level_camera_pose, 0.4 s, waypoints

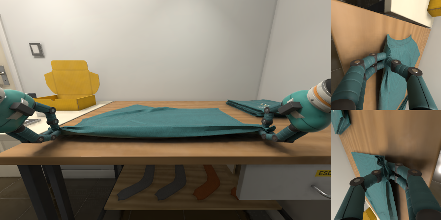R 295 145 319, 0 71 71, -6 71 -70, 0, tips 0 -5 142, 12 8 145, -12 8 145. L -325 144 314, 0 71 71, 1 -71 71, 0, tips 0 7 143, 12 -7 145, -12 -8 145. Base. Head 0 15. Camera 182, 0 26 97, 100 0 0
R574536330500571571494571430000t500500500i500500500m500500500 L419536328500571571501429571000t500500500i500500500m500500500 B500500500 E500500

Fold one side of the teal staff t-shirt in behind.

R574539329500570571494571430000t500520488i500483492m500483492 L419539327500571571501429571000t500480488i500516492m500518491
